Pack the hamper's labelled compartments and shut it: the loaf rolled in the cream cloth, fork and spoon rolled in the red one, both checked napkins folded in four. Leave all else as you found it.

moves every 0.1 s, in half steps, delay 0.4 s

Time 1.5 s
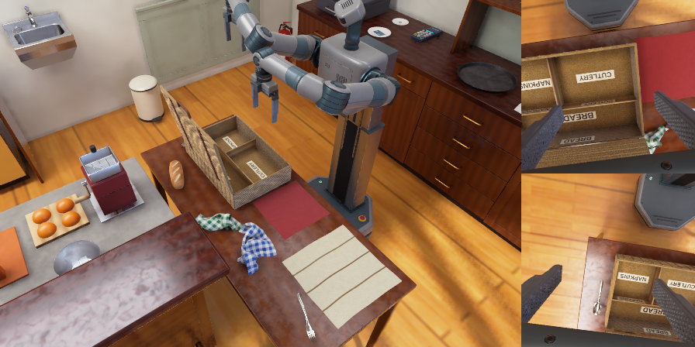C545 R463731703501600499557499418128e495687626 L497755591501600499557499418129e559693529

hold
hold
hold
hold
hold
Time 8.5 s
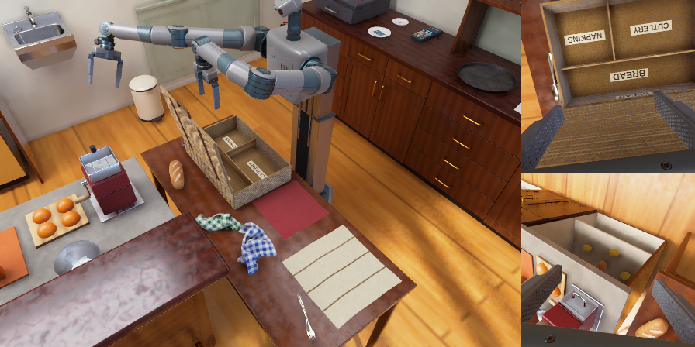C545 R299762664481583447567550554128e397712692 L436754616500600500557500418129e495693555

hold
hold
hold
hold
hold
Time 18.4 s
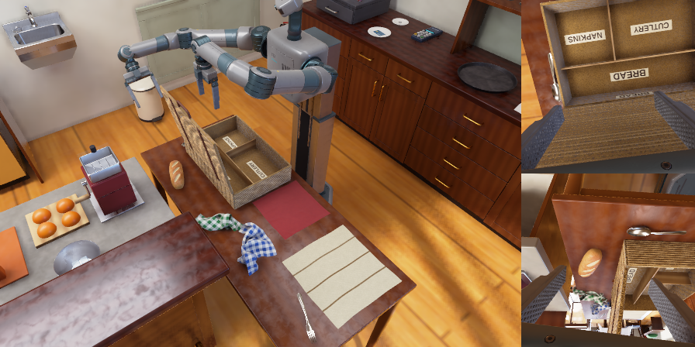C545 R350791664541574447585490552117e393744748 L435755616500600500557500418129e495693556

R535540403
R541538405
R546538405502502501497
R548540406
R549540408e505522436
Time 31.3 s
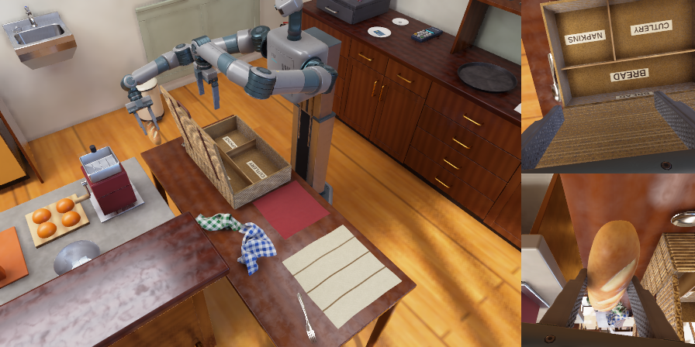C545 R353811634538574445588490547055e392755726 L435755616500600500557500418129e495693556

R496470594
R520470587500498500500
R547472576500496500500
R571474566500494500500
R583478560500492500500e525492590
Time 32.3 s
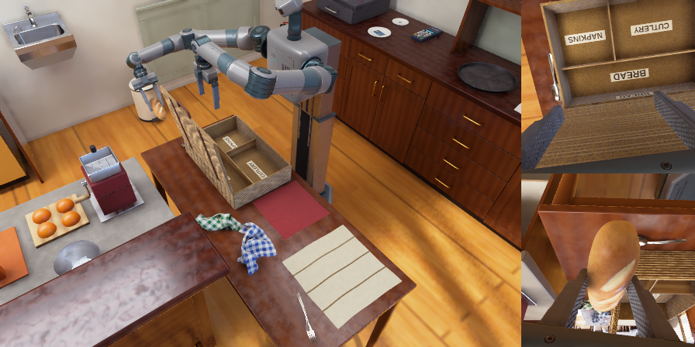C545 R358800669539575447586490550055e397749759 L435755616500600500557500418129e495693556

R593490552501494498500
R594490550500492500500
R594492543500492500500
R593494516
R592496486
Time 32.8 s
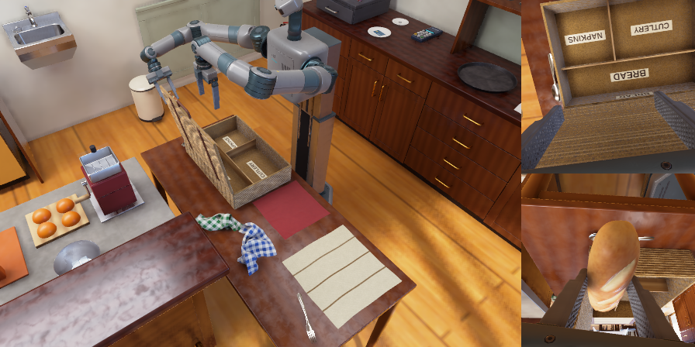C545 R377798681542575448584490553055e405746778 L435755616500600500557500418129e495693556

R589496459e500496500
R580496444e491498489
R565496445
R550498456
R530496474498500499500
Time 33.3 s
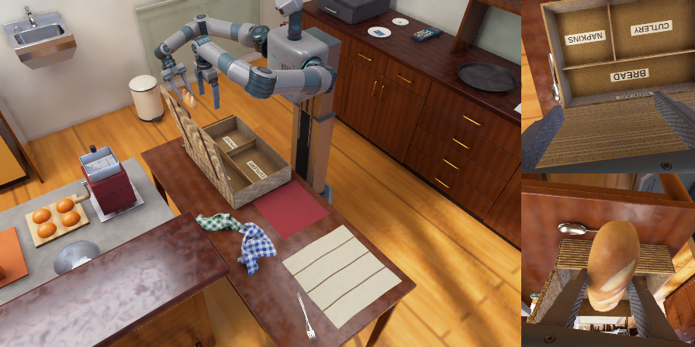C545 R396797685543575450582490556055e413744790 L435755616500600500557500418129e495693556

hold
hold
hold
hold
hold
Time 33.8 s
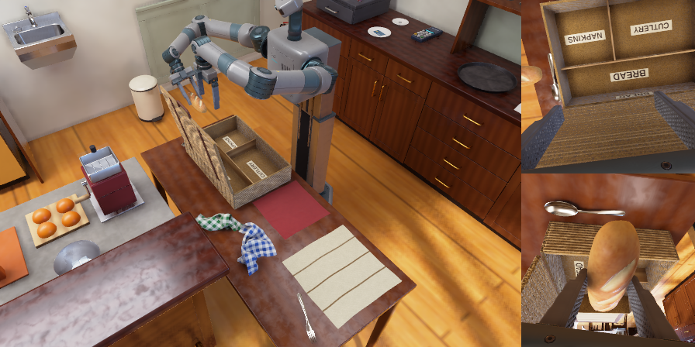C545 R407797676544575450582489556055e411744788 L435755616500600500557500418129e495693556

hold
R502498497
hold
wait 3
B500503500
B499508500
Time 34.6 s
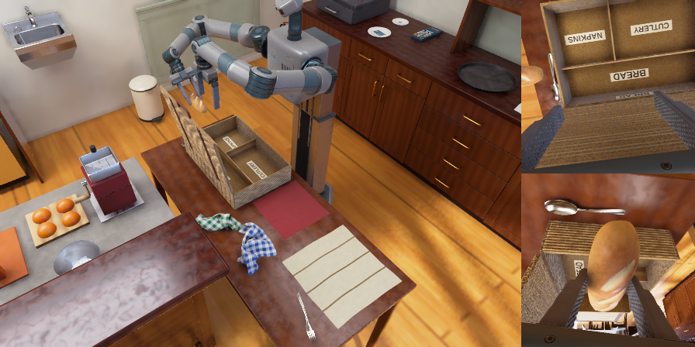C545 R407797676544575450582489556055e411744788 L435755616500600500557500418129e495693556

B498514500
B498519500
B497525500
B496530500
B496535500
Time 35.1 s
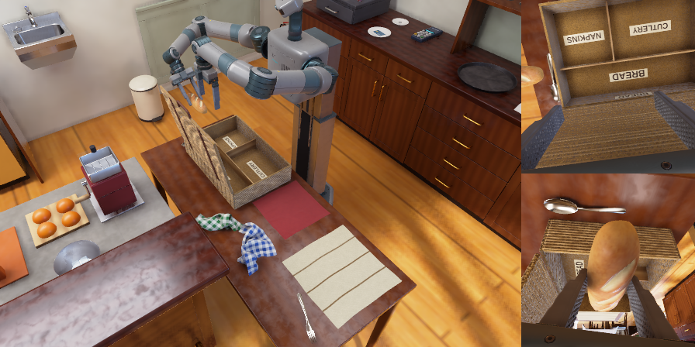C545 R408798674544574450582489556055e412744786 L436755615501600500557500418129e496693555

B496539500
B495544500
B494549500
B494553500
B494556500
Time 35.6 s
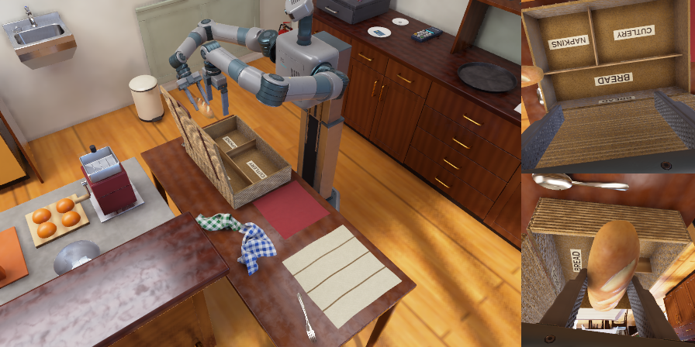C545 R419797662544574450582490556055e422744775 L447755603500600500557500418129e506693544

B493560501
B492563501
B492565500
B492568500
B492570500
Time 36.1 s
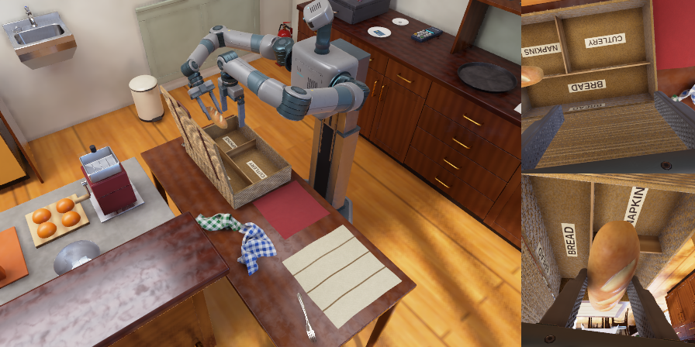C545 R438797640544575450582490556055e440744755 L466755581500600500557500418129e523693523

B492571500
L504498498 B492572500
B492573500
B492573500
B492573500
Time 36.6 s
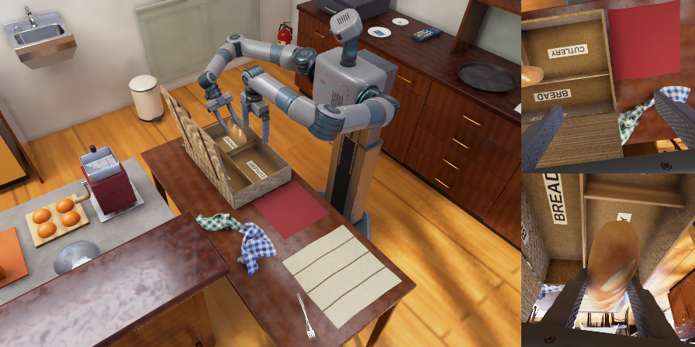C545 R463797612544575450582489556055e464744727 L490755553500600500557500418129e548693496

B491572500
B491571500
B492569500
B493567500
B492565500
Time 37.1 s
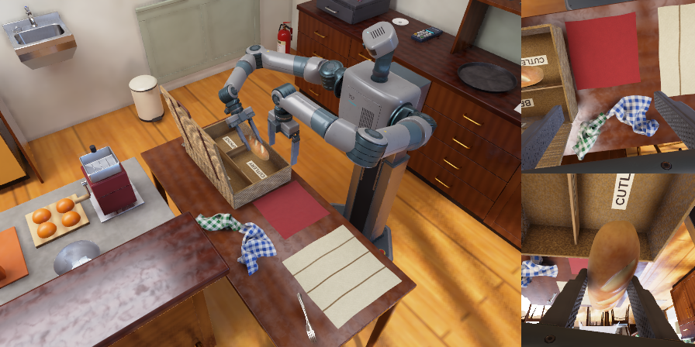C545 R489797582544575450582489556055e490744697 L517755522500600500557500418129e574693465

B492562500
B493559500
B494556501
B494552500
B495547500
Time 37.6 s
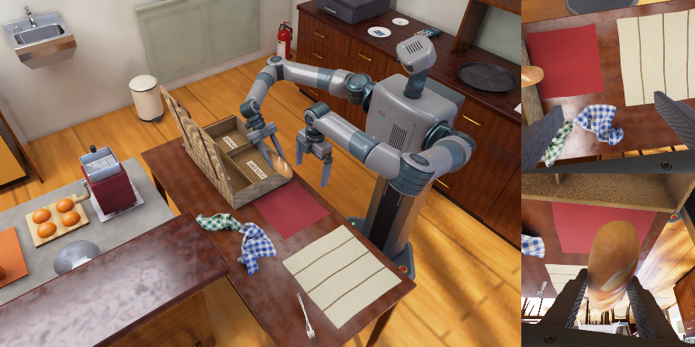C545 R514797554544575450582489556055e515744668 L541755494500600500557500418129e599693437

B495543500
B496539500
B496534500
B497528500
B497523500
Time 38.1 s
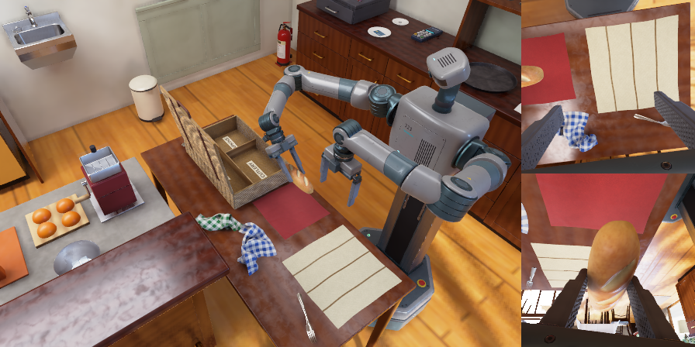C545 R533797532544575450582489556055e535744646 L561755472500600500557500418129e619693414

B498518500
B498512500
B499507500
hold
hold
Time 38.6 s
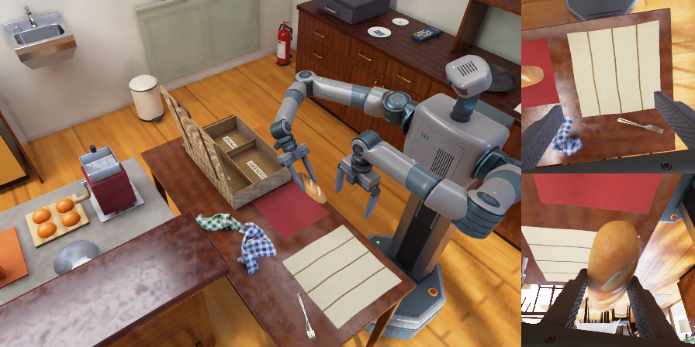C545 R544797519544575450582489556055e547744633 L571755460500600500557500418129e630693401

hold
hold
hold
R510498482
R515500464
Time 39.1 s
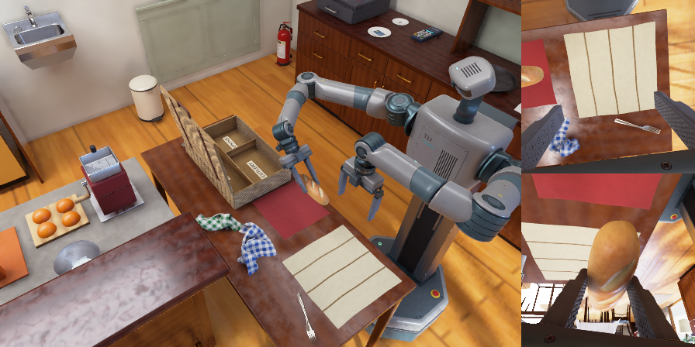C545 R545797518544574450582489556055e549744630 L573755459500600500557500418129e633693398

R522504440
R526508423
R529512413
R531514410
R533520411e463518423
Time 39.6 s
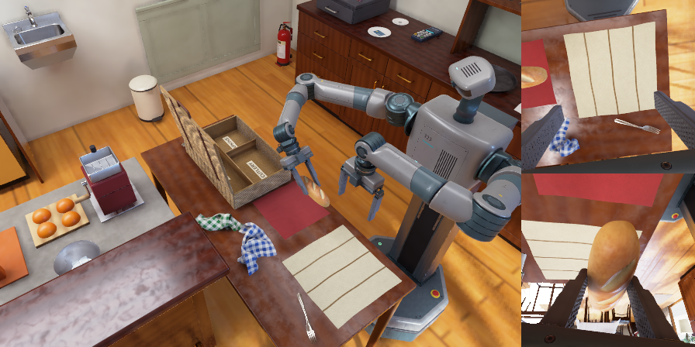C545 R546798514544575450582489556055e548744628 L573755459500600500557500418129e633693398

R531522412e465518420
R530526414
R530530414
R532534415
R534538416
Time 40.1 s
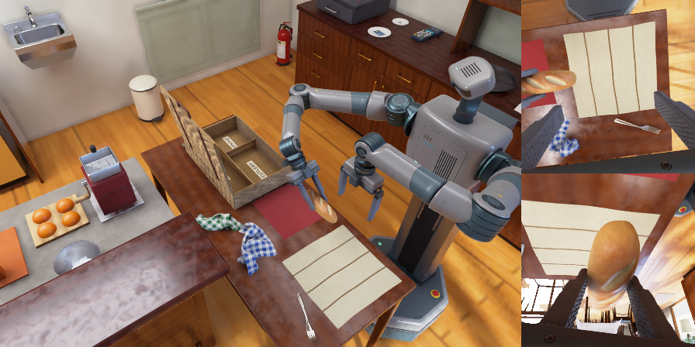C545 R552801496544575450582489557055e540749614 L573755458500600500557500418129e633693398

R532540418
R531542420
R531546424
R530552428e495532423
R529560433
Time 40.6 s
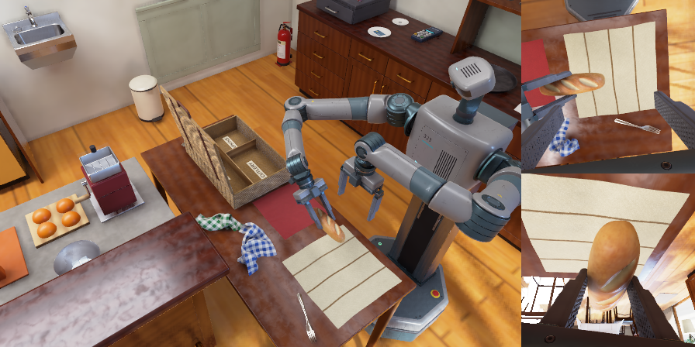C545 R558809478544574450582489556055e535754598 L573755458500600500557500418129e633693398

R527564436
R526568441
R526572445
R525574447
R524574451
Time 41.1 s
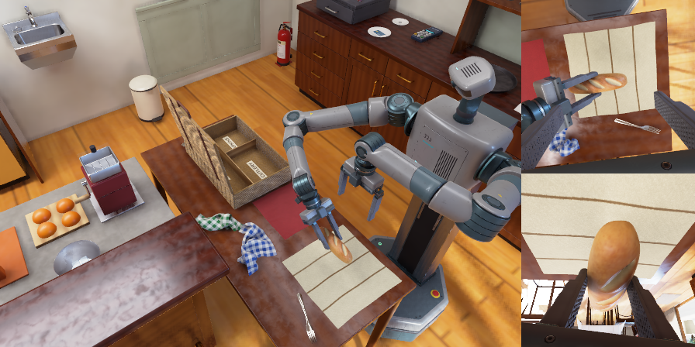C545 R564820462545574450582489557055e533762581 L573755458500600500557500418129e633693399

R520564460e512534450
R515548471e509524462
R509526484e505512479
R505510493e504508488
Re502504494
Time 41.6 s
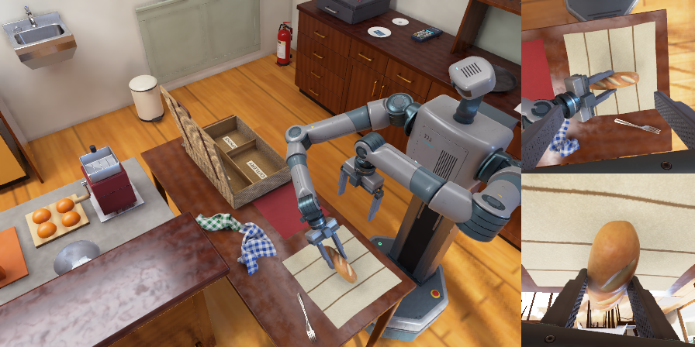C545 R569836450545574450582489557055e535772569 L573755458500600500557500418129e633693399

hold
hold
hold
R503498499
R503502499
R503506499
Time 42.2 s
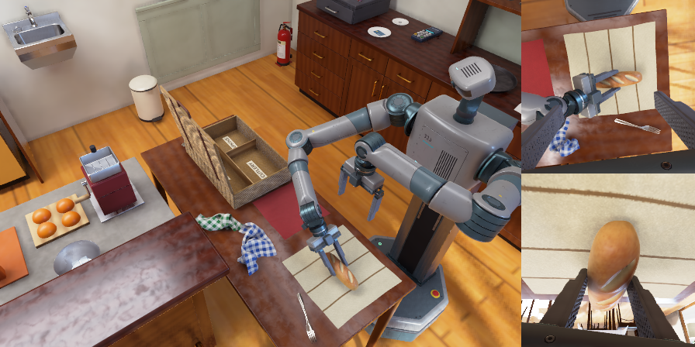C545 R570841447544574450582489556055e536775564 L573755458500600500557500418129e633693399

R503510502
R503512502
R502512501
R503512499
R503510499
R503510499
R503510499
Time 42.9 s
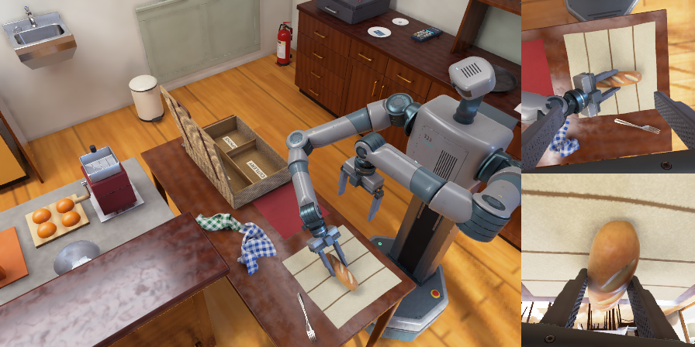C545 R570843447544574450582489556055e536776564 L573755458500600500557500418129e633693399

R503510499
R503512499
R502498501
hold
hold
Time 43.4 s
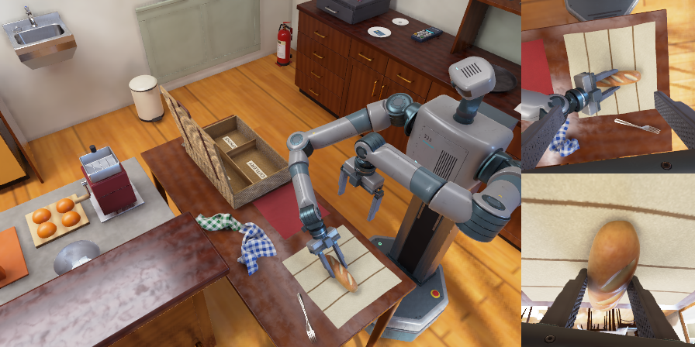C545 R570846447544574450582489556055e537777564 L573755458500600500557500418129e633693399

hold
hold
hold
R503498499502500501523
R503498499
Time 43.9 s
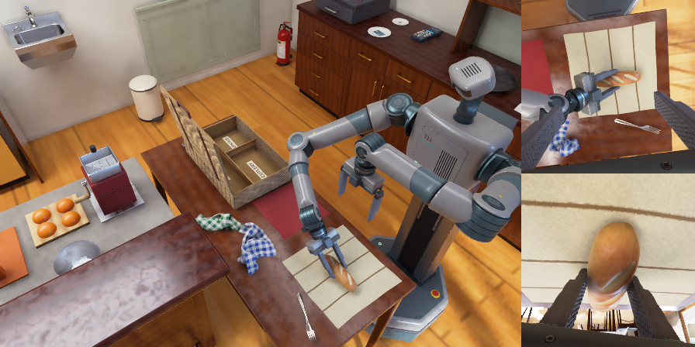C545 R570846447544574450582489556055e537778564 L573755458500600500557500418129e633693398

hold
hold
hold
hold
hold
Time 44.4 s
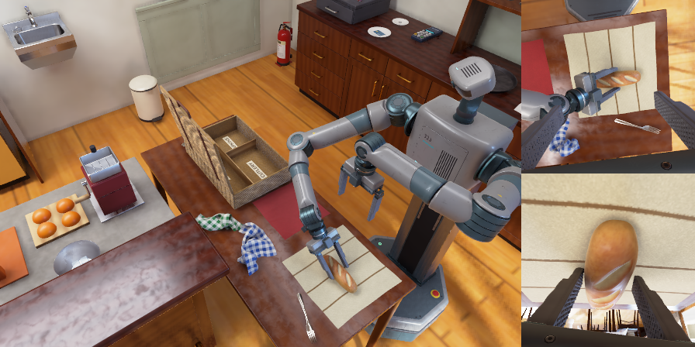C545 R570846447544575450582489556078e537777564 L573755458500600500557500418129e633693399

hold
R502498501
hold
hold
R503496502 L504500498500500500495
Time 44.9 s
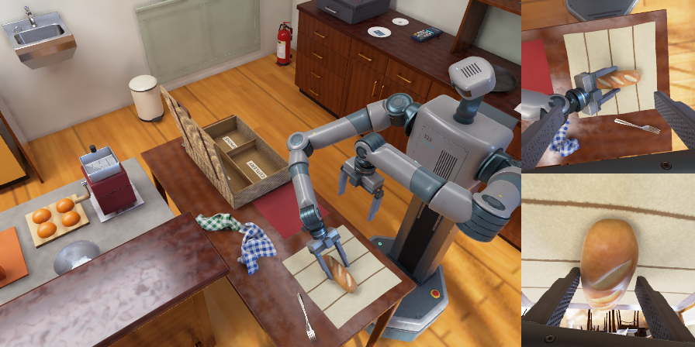C545 R570846447544575450582489556078e537777564 L573755458500600500557500418129e633693398

R498480506 L508508481
R494458513 L513518460500500500491
R485432519499500502500 L518532435
R480418525 L520544419500500500492
R473424528503508502500 L516552414
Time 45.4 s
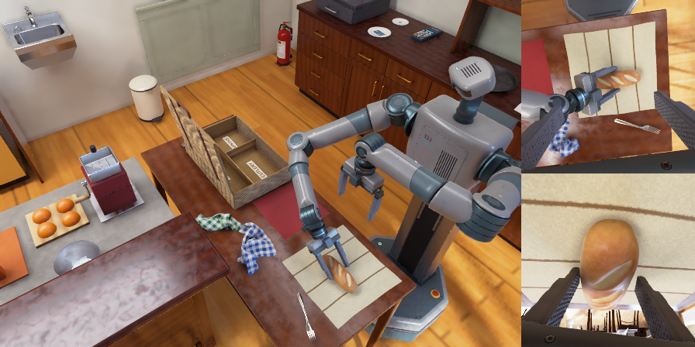C545 R570846447544575450582489556078e537777564 L573755458500600500557500418123e633693398

R470440530509518504497e483450527 L508556418499500502494
R466456528514528505500e484448523 L500558427
R462466527517534507497 L495558433499500502493
R459470525518538505500 L492558438
R455474527520538506497 L490556440500500500494
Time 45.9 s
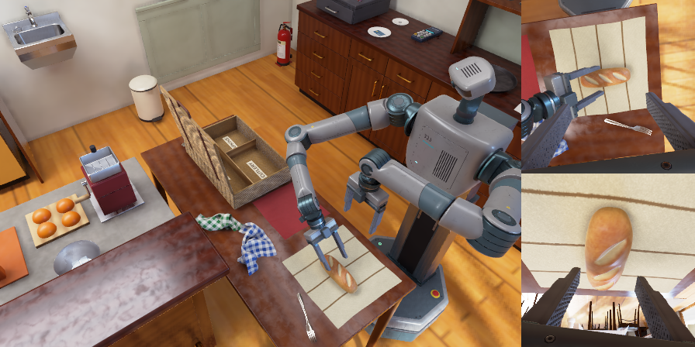C545 R566833451542575450583490555078e534770570 L575762445500600500557500418106e639699390

R454476524520538506500 L491556443e510538482
R452478523519538508500 L488556443500500500494e509538484
R451482522519538508500 L489558446e506536487
R452484520519538508497 L485558448499500502494
R453484519519538508496 L484560453
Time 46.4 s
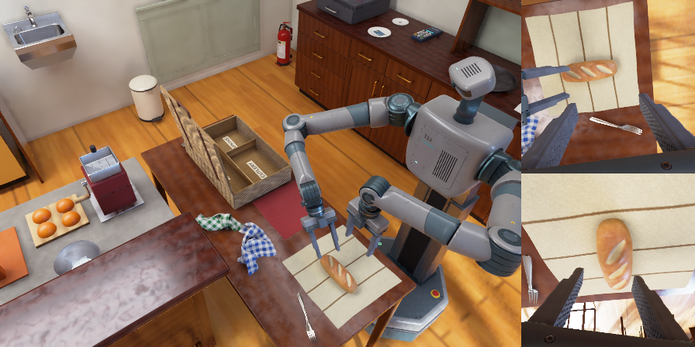C545 R557826457527583451594488532069e531760575 L574775431500600500557500418087e644709382

R455486515520538506500 L482560456499500502494
R456488511520538506500 L483562461
R457490507520538506497 L483562464499500502493
R461492504520538509500 L483564469
R463494501520538509497 L482564473500500500496
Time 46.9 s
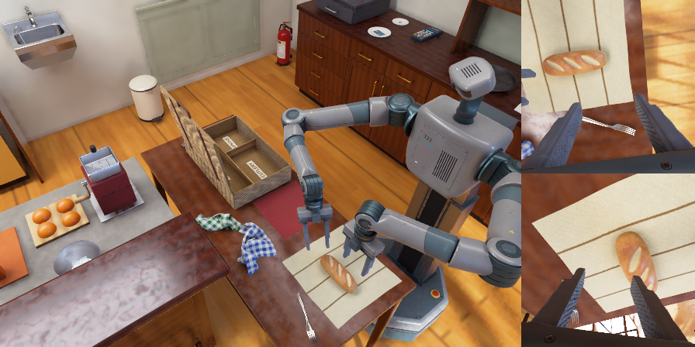C545 R547822462510590458600491503065e530753574 L571787419500600500557500418075e646716379

R468498497518538505500e499484441 L482566480500500500500
R474502492517538500497e500484444 L481568482499500502496
R476510489515540496500e503496439 L480572486499500502500
R479520485515540493497e505508443 L482574488499500502496
R481530482514540490500e509518438 L481576489
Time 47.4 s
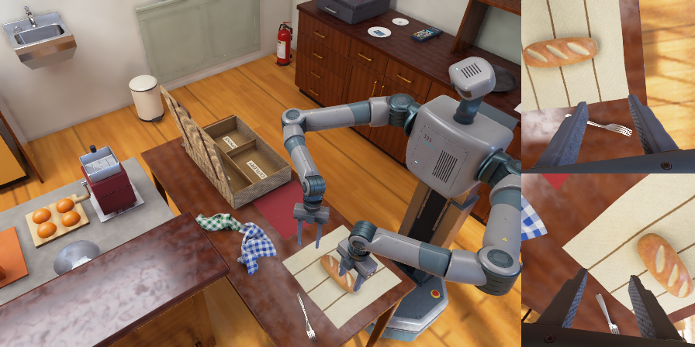C545 R537821463495596471597497474059e529749567 L566801412500600500557500418058e645725379

R482540478514540490497e512524437 L482578490500500500496
R483548476514540490500e514526430 L483580493
R482556473514540490497 L485582494500500500496
R484560470513540492500 L484582499499500502500
R487562466511538491497 L484580499
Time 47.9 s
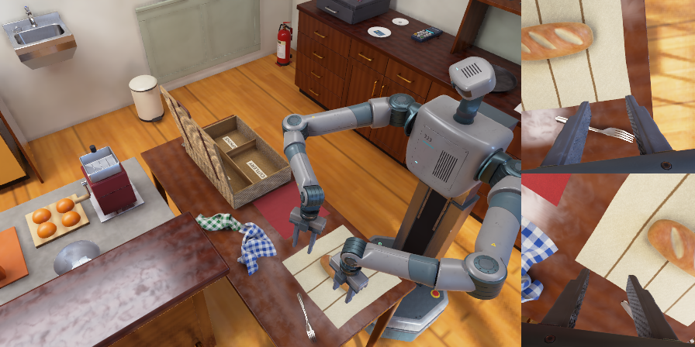C545 R532824461492598485585499447053e530748555 L562817408500600500557500418050e641734381

R492554470510532492500 L486570503
R493540478508524496497 L491552503
R496522488504514498500 L493530503
hold
R501500498
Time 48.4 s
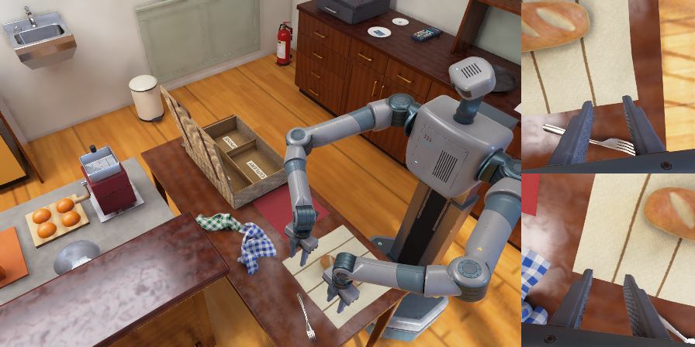C545 R528836454497600497565499424044e533755541 L558835407500600500557500418042e637745385

hold
hold
R502498501
hold
hold
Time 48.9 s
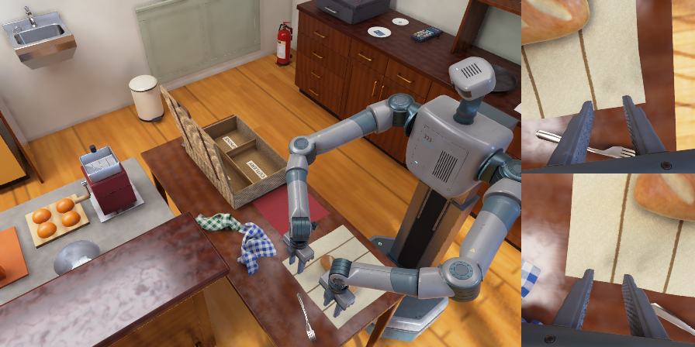C545 R526842451500600500557501418041e536758534 L556842407500600500557500418042e635749387

L503494502
hold
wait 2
L503498502
hold
hold
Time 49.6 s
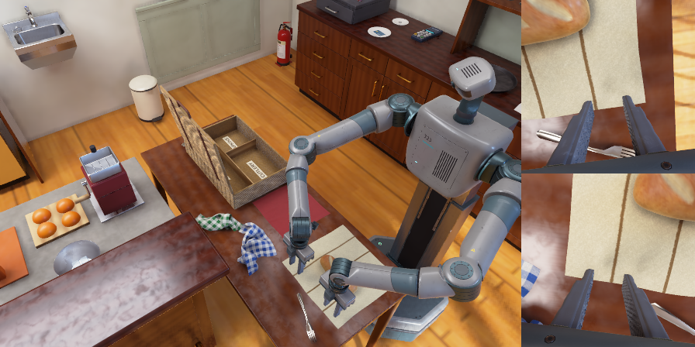C545 R526842451499600500557501418041e536758534 L556842407500600500557500418042e636749387

R498506503 L504506498
R495514507 L503514495
R490526510 L504526491
R486532513 L504532488
R488530511 L504530488
R489524509 L504524491
R494512505
L501504498500500500500
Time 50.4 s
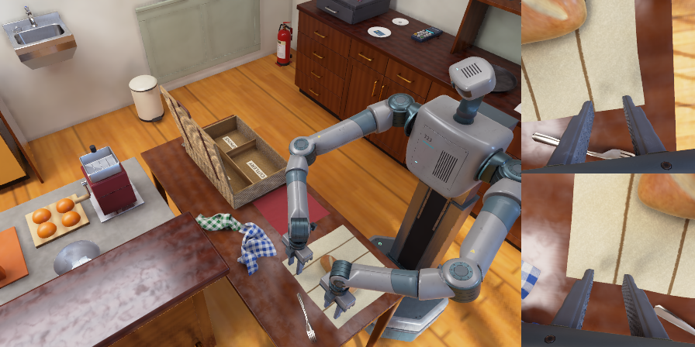C545 R525845452499600500557501418041e536759535 L556845406500600500557500418042e636751387

hold
L502498501
hold
hold
R503500502
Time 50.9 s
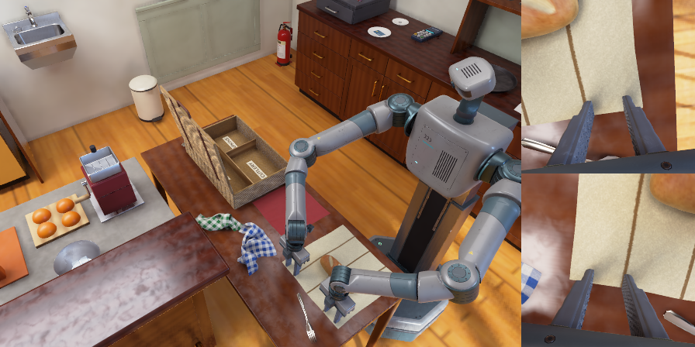C545 R523849453499600500557501418041e537762535 L557849405500600500557500418042e636753387

R503502502 L502502501
R502504501 L502504501
R502506501 L502506501
R502506501 L502506501
R502506501 L502506501
R502506501 L503506502
R502506501498500499497 L503506502
L502506501500500500497
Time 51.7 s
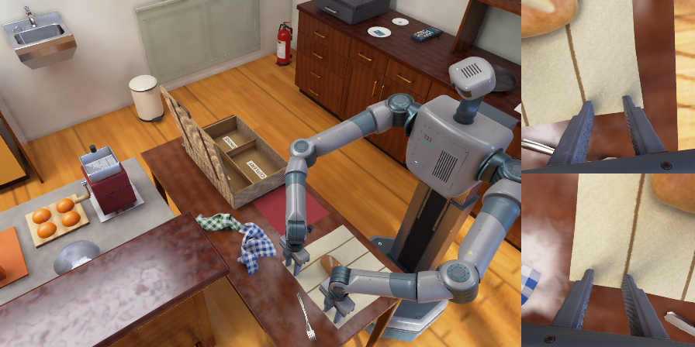C545 R523850453499600500557501418041e537763535 L557850405500600500557500418042e636754387

L503506499500500500508
hold
hold
hold
R502506501502502501503
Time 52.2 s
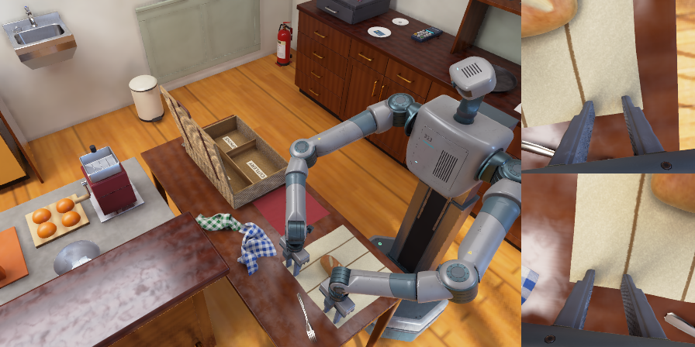C545 R523851453500600499557500418038e537763536 L557851405500600500557500418039e636755388

hold
hold
R502506501501500498497
hold
hold
hold
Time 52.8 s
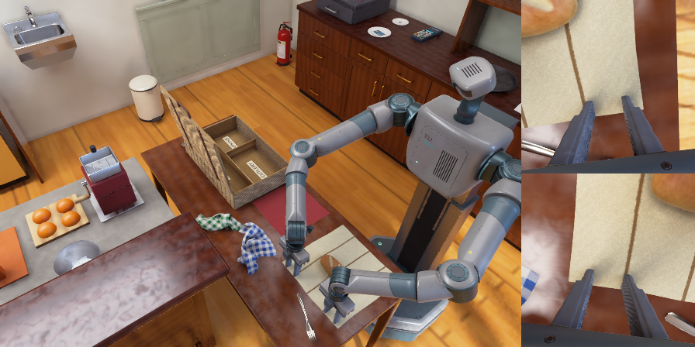C545 R523851453499600500556500417041e537763535 L557851405500600500557500418040e636755388

R502506501500500500496 L502506501500500500494
R503504499 L501504503
R506504499500500500493 L499504504501500498493
R507504497 L498504506501500498493
R507506497500500500493 L500504507
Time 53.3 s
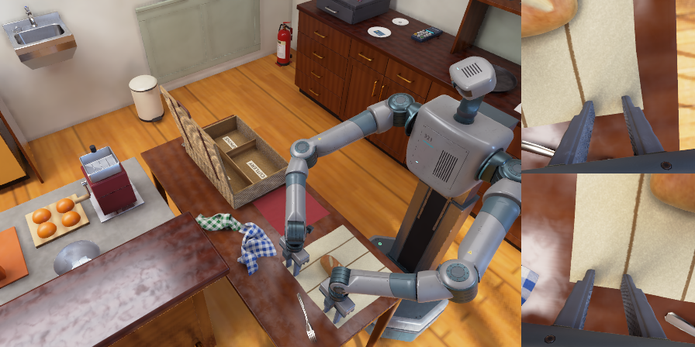C545 R523851453500600500556500417038e537763535 L557851405500600500557500418040e635755388

R505504496 L500506507500500500493
R505504496500500500493 L500504507
R506504495 L498504506500500500494
R508504496500500500495 L498504506
R508504496 L498506506500500500495
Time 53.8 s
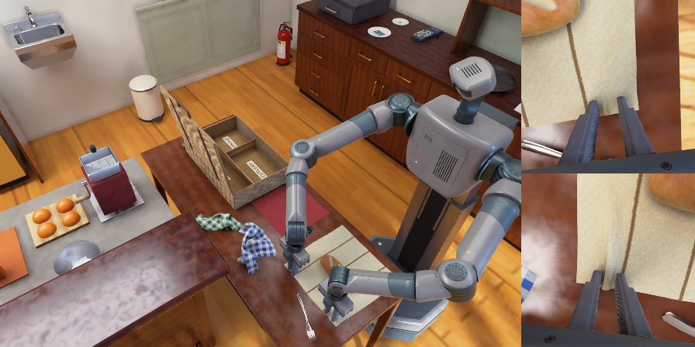C545 R524851452500600500556500417020e537763535 L556851405500600500557500418027e635755388

R508504496500500500497 L499504509
R508504496 L499504509500500500497
R508504496500500500497
L499504504500500500497
hold
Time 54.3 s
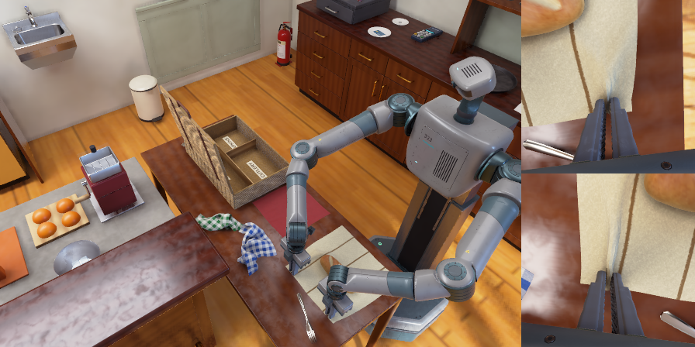C545 R524851452500600500556500417009e538763534 L555851406500600500557500418009e634755389

hold
hold
hold
hold
R504494501 L503494502499500502500
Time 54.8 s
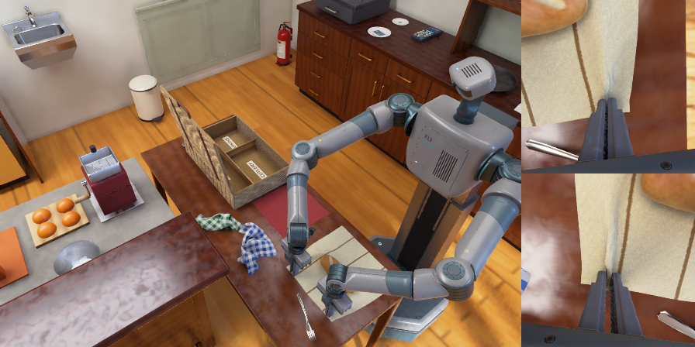C545 R525851451499600500556500417008e538764533 L555851407500600500557500418002e634755390

R507484500498500503500 L505482503498500503500
R511466502495500507500 L508466506495500507500
R513452506493500510500 L510450510496500509500
R516444509492500512500 L514444512495500511500
R518444512492500512500 L518444512492500512500
R520448514491500513500 L521446515491500513500
R523452516491500513500 L523448516491500513500
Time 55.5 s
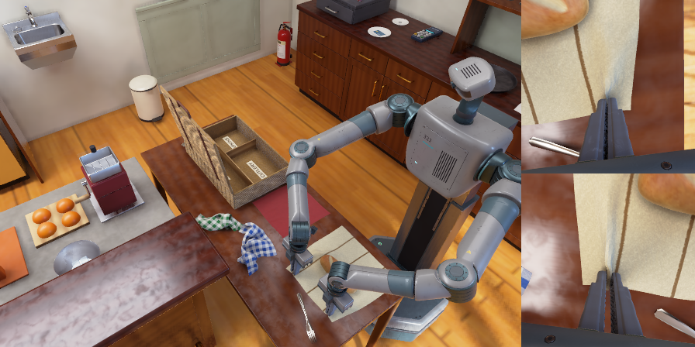C545 R526848451497600498556500417008e537763535 L555848408498600498557500418002e635753388

R526454518491500513500 L526452518491500513500
R528454519491500513500e488476531 L530456520491500513500
R533458523490500515500 L534462521490500515500
R536464525490500515500 L535464524489500516500
R541472526489500516500 L538470526489500516500
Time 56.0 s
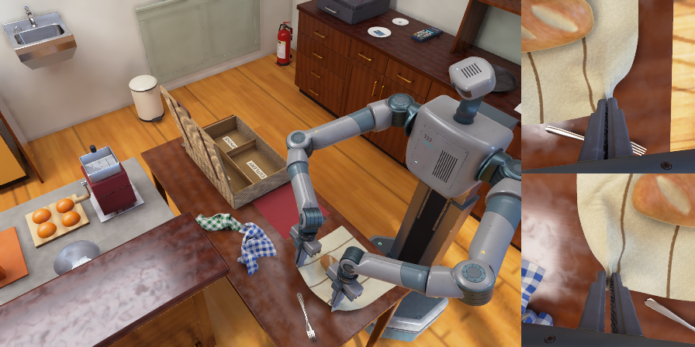C545 R529837453488599492556500417008e534758542 L559836410488599492557500418002e641746382

R540474527488500518500 L541474528488500518500
R541478528488500518500 L541478528488500518500
R541480528488500518500 L543480530488500518500
R544484528489500516500 L543484530489500516500
R543488530490500515500 L543488530490500515500
